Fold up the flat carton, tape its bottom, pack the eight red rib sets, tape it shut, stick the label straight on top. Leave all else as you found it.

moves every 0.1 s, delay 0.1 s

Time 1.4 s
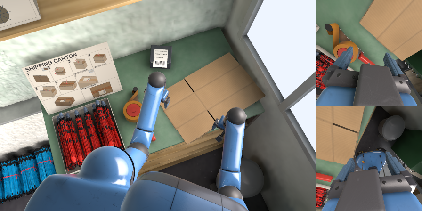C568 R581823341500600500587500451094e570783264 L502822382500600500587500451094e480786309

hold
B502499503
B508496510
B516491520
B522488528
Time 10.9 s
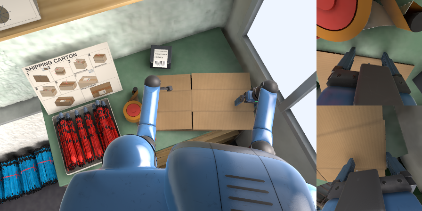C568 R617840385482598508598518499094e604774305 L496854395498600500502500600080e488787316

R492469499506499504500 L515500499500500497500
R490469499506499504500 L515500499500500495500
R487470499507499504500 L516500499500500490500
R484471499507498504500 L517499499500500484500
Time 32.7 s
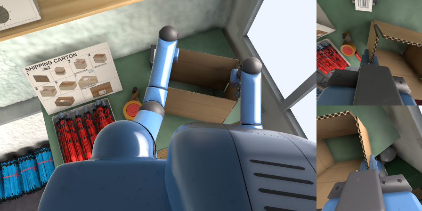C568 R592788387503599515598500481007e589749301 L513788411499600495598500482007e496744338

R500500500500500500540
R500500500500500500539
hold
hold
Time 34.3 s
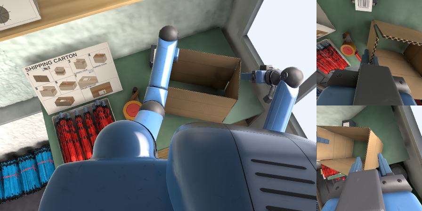C568 R600766386460579546592534521050e599754292 L513788411499600495598500481007e496744338

R502504474514484522500
R499505472516487523500
R495506471518489523500
R488509472517490522500
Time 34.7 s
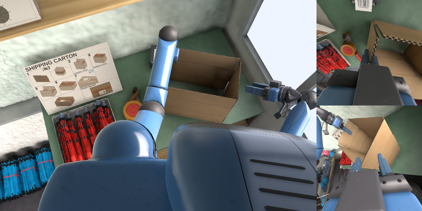C568 R600768374427548549569552551050e603758280 L513788411499600495598500481007e496744338

R479514474516491520500
R481513480512494514500
R491506491505498506500
hold
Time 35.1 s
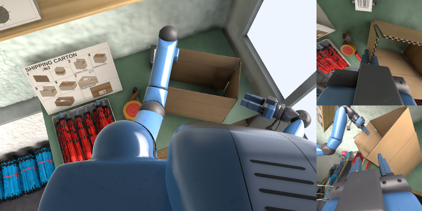C568 R593773364414519547549554568050e600761270 L513788411499600495598500481007e496744338

hold
R492503502500499500540
R484506503500498500540
R481506503500498500540
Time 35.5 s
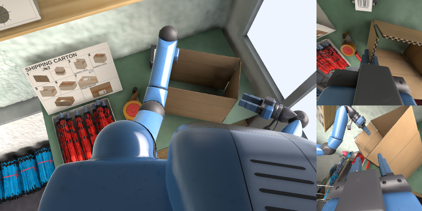C568 R590774364413517546548554569050e599762270 L513788411499600495598500481007e496744338

R482506504500498500540
R482505504500499500535
R483503503
R482504503
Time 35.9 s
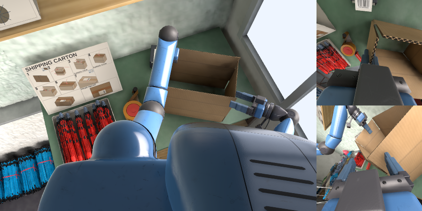C568 R583776366412517545546554570090e597762270 L513788411499600495598500481007e497744338

R482507504 L501501500500498499500
R484510504 L500501500500496499500
R486512504 L500501500500494499500
R489514504 L500501500500494499500
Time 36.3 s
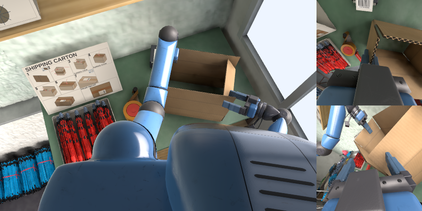C568 R576779368413517545547553570093e595762269 L513788411499600495599500483008e496744338

R493515504 L500501500500495499500
R496515504
R498515503 L501501501
R500516503496500501500
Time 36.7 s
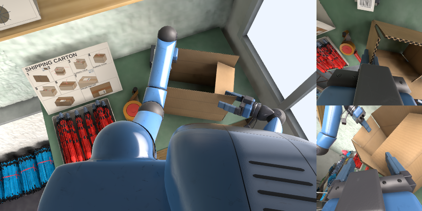C568 R573784369412517545546553571093e595762270 L513788411500600495599500487008e496744337

R501516503495500502500 L501501501500498500500
R502511502
hold
hold
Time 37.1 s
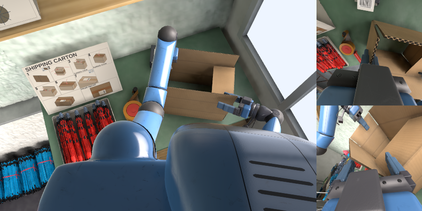C568 R573788370412516544545556570092e596761272 L513788411500600495599500487007e496744337

hold
R501506503504500496500
R501509505510500492500
R501507504507501495500
hold
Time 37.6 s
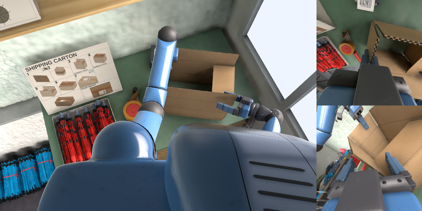C568 R573789371413518545548547574093e596761272 L513788411500600495599500488007e496744337

hold
R501503501499500499500 L500501501499499500540
L500501501499499500540
L500501501499499501540
